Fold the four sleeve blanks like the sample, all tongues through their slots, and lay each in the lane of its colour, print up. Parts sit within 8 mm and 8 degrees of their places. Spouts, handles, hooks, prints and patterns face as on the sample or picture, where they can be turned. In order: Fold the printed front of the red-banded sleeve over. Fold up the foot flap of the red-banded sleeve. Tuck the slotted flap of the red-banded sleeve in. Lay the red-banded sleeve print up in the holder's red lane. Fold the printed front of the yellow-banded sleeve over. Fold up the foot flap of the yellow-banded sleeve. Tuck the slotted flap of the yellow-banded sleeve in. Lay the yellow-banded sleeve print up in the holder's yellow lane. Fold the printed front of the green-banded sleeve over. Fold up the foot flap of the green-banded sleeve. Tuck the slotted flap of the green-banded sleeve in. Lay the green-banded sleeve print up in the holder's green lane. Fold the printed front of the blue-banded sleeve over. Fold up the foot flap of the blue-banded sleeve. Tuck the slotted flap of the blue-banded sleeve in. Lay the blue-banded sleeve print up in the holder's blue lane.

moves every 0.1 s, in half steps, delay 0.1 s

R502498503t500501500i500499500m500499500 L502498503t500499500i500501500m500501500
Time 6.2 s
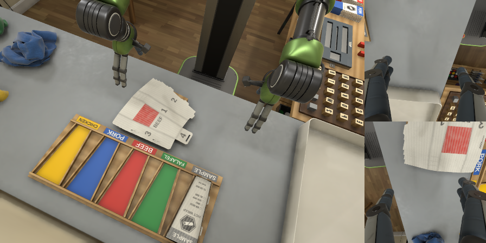C564 R468634362500600500466500406126t500425646i512574647m488574647e489548423 L572634325500600500534500594126t500575645i512426647m488426647e593548386

R508502498495498499500t500509500i500491500m500491500 L505504501498500504500t500491500i500509500m500509500
R520508486489496497500t500512500i500488500m500488500 L511514496492502510500t500488500i500512500m500512500
R538518471480492493500t500511500i500489500m500489500 L523530489483504519500t500489500i500511500m500511500
R560524456471488489500t500510499i500490499m500490499 L537540483473506530500t500489500i500511500m500511500
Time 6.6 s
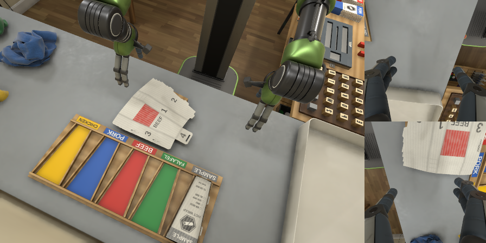C564 R470635361501600496468497405112t500434646i512564647m488564647e490549423 L573636324497600498534503594113t500566646i512436647m488436647e594549386

R581524448463484485500t500506500i500499500m500499500 L552542486468506537500t500494500i500502500m500502500
R600516446459480482500t500508501i500495501m500495501 L567534496464508542500t500492501i500506501m500506501
R613502452458478480500t500503500i500497500m500497500 L577520508464510542500t500498500i500503500m500503500
R620492460459478478500t500504500 L582504521466510541500t500496500
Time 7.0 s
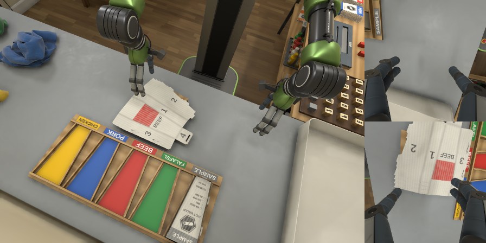C564 R484639351511597477476480405098t500443646i512558647m488558647e494552426 L581643322475595481534527590098t500557646i512442647m488442647e604559397

R622482470463476476500 L584488532467510538500t500498499i500503499m500503499
R623474477467474475500t500502500i500499500m500499500 L584476541469510534500t500499500i500501500m500501500
R624468483470474476500t500512500i500491500m500491500 L584468548469510530500t500488500i500510500m500510500
R623464488471474475500t500500499i500498500m500498500 L583462551468508528500t500499500i500501500m500501500
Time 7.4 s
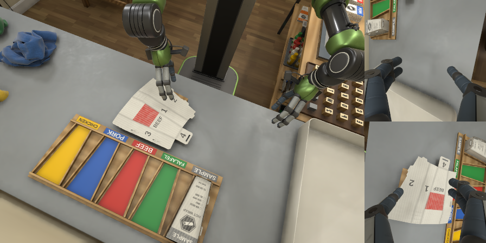C564 R505636345528587460486463408091t500446646i512555647m488555647e501559433 L595641327454582465531551580092t500554646i512446647m488446647e615569415

R622462491471474475500t500506500i500495500m500495500 L583458555469508525500t500493500i500505500m500505500
R621458494474472476500t500494500i500503500m500503500 L584454557468508524500t500506500i500497500m500497500
R621458496474472476500t500496500 L584452560467508522500
R622456498476472475500 L582450561464506519500
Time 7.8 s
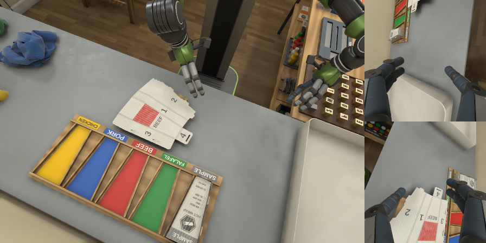C564 R527629343547575453493450414084t500449646i512551647m488551647e507563439 L609633335440566454525570567084t500551646i512449647m488449647e619574432

R622456498475474473500 L580450562463506517500t500502499
R622454498475472473500 L579448563461504513500
R620454499476472475500 L577448564460504512500
R621454501476472475500 L576448562458502511500
